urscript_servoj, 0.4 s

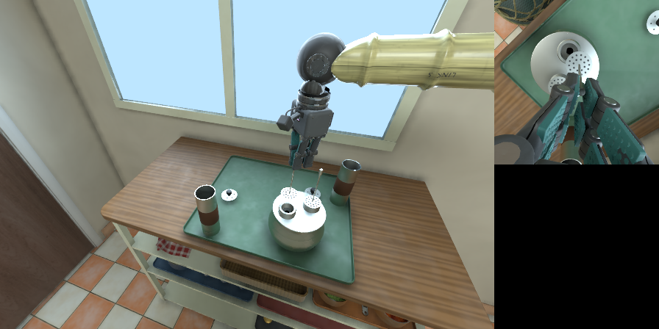R joints 125 38 77 119 118 86 -39, 575 -54 280, 1 0 -100, 91 42 1, 7. Torso joints 592. Base. Camera 135 13 602, 77 12 -62, 16 -99 0
servoj([2.1773, 0.6617, 1.3502, 2.0689, 2.0549, 1.4979, -0.6723])
rq_move(238)
set_torso([0.592])
set_base([0.000, 0.000, 0.0000])

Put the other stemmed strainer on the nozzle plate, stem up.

servoj([2.1830, 0.6721, 1.3499, 2.1291, 2.0638, 1.4765, -0.6288])
rq_move(255)
set_base([0.000, 0.000, 0.0001])
